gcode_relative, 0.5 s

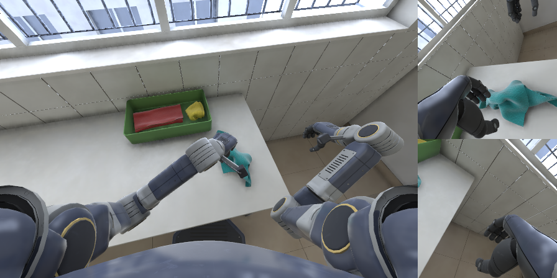R 420 -416 945, 0 1 -100, 100 2 0, 47, tips 15 16 124, 21 78 125, 4 77 125, -13 79 122, -27 80 109. L 371 -77 943, 8 -4 -100, -83 55 -9, 46, tips 15 -16 124, 21 -77 125, 4 -77 126, -12 -79 122, -28 -81 109. Base. Head 0 58. Camera 100 -11 1485, 53 1 -85, 0 -100 -1

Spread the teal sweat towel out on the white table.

T1 G91 G1 X0.5 Y0.5 Z0.0 A-0.3 B0.0 C0.0 S46.6
T2 G91 G1 X0.4 Y0.7 Z-0.4 A-0.2 B0.0 C0.0 S45.9
M100 (base) 0.3 2.2 0.1
